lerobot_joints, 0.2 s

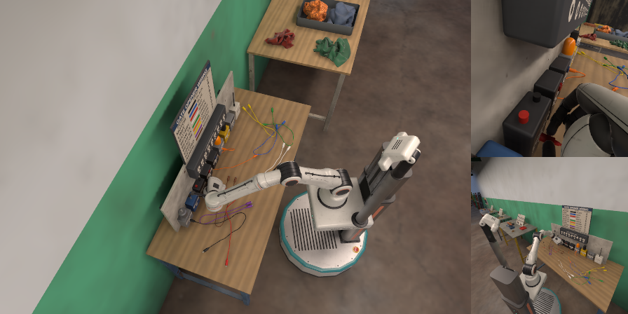R joints -7 48 72 -70 81 124, 791 -88 46, 38 -14 -91, -35 -94 0, 2, tips 23 50 155, 26 82 158, 10 64 88, -14 61 79, -31 59 72. Torso joints 466. Base. Camera 560 721 1819, 2 -50 -87, -100 5 -5
{"j1.pos": -6.9, "j2.pos": 47.8, "j3.pos": 71.6, "j4.pos": -70.4, "j5.pos": 81.1, "j6.pos": 124.0, "grip.pos": 2, "thumb_x.pos": 22.7, "thumb_y.pos": 49.7, "thumb_z.pos": 155.0, "index_x.pos": 26.1, "index_y.pos": 82.1, "index_z.pos": 157.9, "middle_x.pos": 9.5, "middle_y.pos": 64.4, "middle_z.pos": 88.3, "ring_x.pos": -14.2, "ring_y.pos": 61.0, "ring_z.pos": 79.1, "little_x.pos": -31.1, "little_y.pos": 59.2, "little_z.pos": 72.1, "t1.pos": 466.5, "forward.pos": 0.0, "left.pos": 0.0, "turn_left.pos": 0.0}

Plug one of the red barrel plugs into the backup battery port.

{"j1.pos": -7.0, "j2.pos": 47.7, "j3.pos": 71.9, "j4.pos": -70.5, "j5.pos": 81.0, "j6.pos": 124.1, "grip.pos": 9, "thumb_x.pos": 23.7, "thumb_y.pos": 40.7, "thumb_z.pos": 155.0, "index_x.pos": 25.1, "index_y.pos": 92.1, "index_z.pos": 156.9, "middle_x.pos": 9.5, "middle_y.pos": 62.4, "middle_z.pos": 97.3, "ring_x.pos": -14.2, "ring_y.pos": 60.0, "ring_z.pos": 81.1, "little_x.pos": -31.1, "little_y.pos": 58.2, "little_z.pos": 74.1, "t1.pos": 466.5, "forward.pos": 0.0, "left.pos": 0.0, "turn_left.pos": 0.0}
